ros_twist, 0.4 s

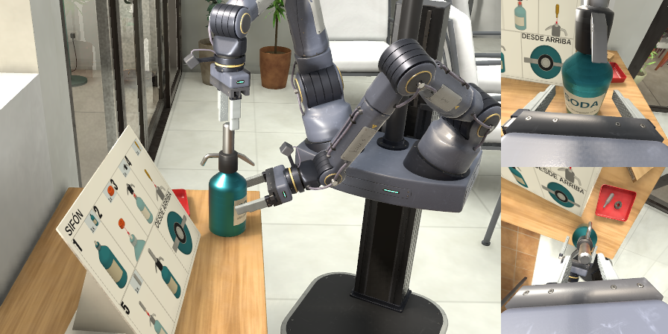R 441 -269 286, 0 0 -100, -58 -81 0, 50. L 426 -242 89, 46 -81 -36, -87 -50 0, 110. Base. Camera 1546 359 773, -80 -41 -43, -47 88 3

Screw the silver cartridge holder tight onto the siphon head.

right_twist: {linear: {x: -0.105, y: 0.018, z: 0.128}, angular: {x: 0.00, y: 0.00, z: 0.00}}
right_gripper: {position: 0.050}
left_twist: {linear: {x: -0.077, y: 0.134, z: 0.026}, angular: {x: 0.00, y: 0.00, z: 0.00}}
left_gripper: {position: 0.110}
cmd_vel: {linear: {x: 0.000, y: 0.000}, angular: {z: 0.000}}
